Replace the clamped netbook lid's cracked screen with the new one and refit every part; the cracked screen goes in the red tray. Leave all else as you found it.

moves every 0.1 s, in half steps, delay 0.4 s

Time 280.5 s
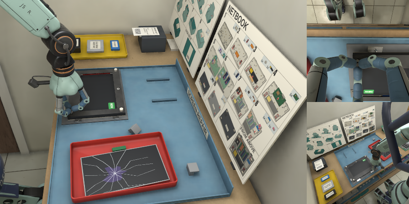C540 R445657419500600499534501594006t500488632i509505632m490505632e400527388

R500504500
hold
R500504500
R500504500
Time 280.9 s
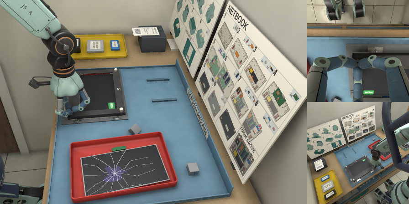C540 R446657419500600499534501594006t500488632i509505632m490505632e401527388

hold
hold
R500506500t500507495i492494494m509495494
R500510500t500514489i483489485m517490485
R500510500t500516487i480488481m520488481
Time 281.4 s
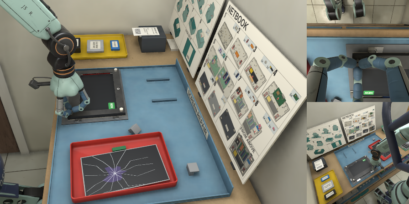C540 R446658419500600500534501594006t500488632i509505632m490505632e401527389

R500512500t500517486i479487480m521488480
R500516500i479487479m521487479
R500518500m522487479
R500518500t500518485i478486478m522487478
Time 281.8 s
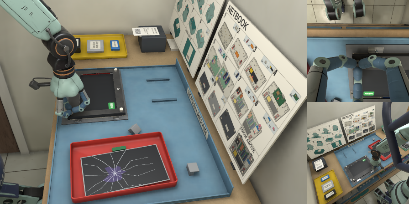C540 R446658419500600500534500594006t500488632i509505632m491506632e402527389

R500520500i477486477m523486477
R500512500i476486476m524486477
R500504500t500519485i476486475m524486476
hold
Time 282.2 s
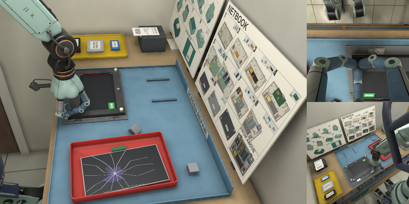C540 R446659419500600500534501594006t500489632i509505632m490506632e403528389

R500504500t500520484i475485473m525485474
Rt500520483i475485472m525485473
hold
Rt500521482i474485470m526485471
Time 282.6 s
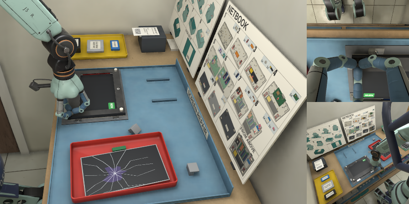C540 R446659419500600499534501594006t500489632i509505632m490506632e403528389

R500508500
R500514500t500521481i473484469m527484469
R500518500t500522481i473484468
R500522500
R500526500t500522480i472484467m528484468
R500530500
R500532500
hold
R500516500t500522482i472484469m528484470
R500502500
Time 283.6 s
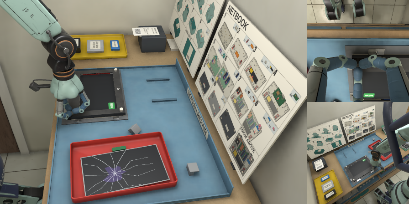C540 R446660419500600500534500594007t500489631i509506631m490506631e403528390

R499502498
R499502498
Rt500522480i472484467m528484468
hold
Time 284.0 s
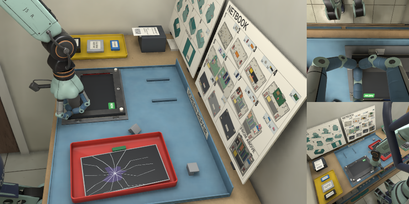C540 R446660419500600500534500594007t500488631i509505631m490506631e403528390

Rt500518486i477486477m523486477
R500502500t500506496i491494494m509494494
R500500500t500499500i501500500m499500500
Rt500497500i503502500m497502500
Rt500495500i505503500m495503500
Rt500484500i515509500m485509500
R502496499t500484501i515508501m486508501
R504478498
R511460495
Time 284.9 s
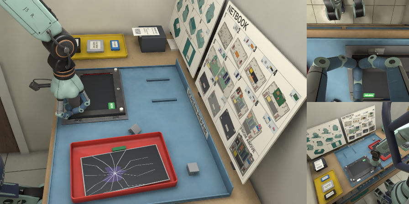C540 R446659419500600499534501594007t500488632i509505632m490506632e403528389

R544464477
R581476457499500498500
R604490448501500497500
R609498446500500496500
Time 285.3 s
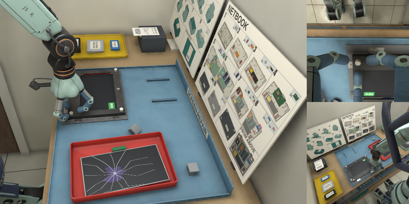C540 R446657419500600499534501594040t500472633i524514633m476514632e401527388

R610502443
R610502443498500496500
R610502443500500496500
R610502443500500496500
